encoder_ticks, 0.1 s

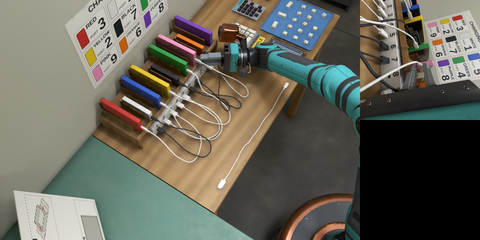R joints 35 15 111 104 71 -38, 806 -264 110, 85 53 0, 0 0 100, 19. Camera 380 472 1199, 30 -39 -87, -86 -51 -6
2441,2224,3307,3236,2859,1610,19

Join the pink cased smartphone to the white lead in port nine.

2471,2198,3317,3209,2885,1622,19
